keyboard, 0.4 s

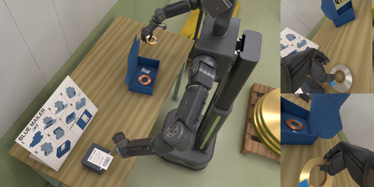R 53 1215 1242, -3 100 -3, -88 -4 -47, 14, tips 13 20 104, 18 46 107, 4 46 104, -11 41 102, -23 42 92. L -85 1251 517, 3 100 6, 44 4 -90, 38, tips 13 -14 104, 18 -64 106, 3 -65 105, -10 -65 102, -23 -67 92. Base. Camera 1328, 1 83 55, 100 -1 0

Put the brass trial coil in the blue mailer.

R> a5 r5 s102 q11 x14 L> x1
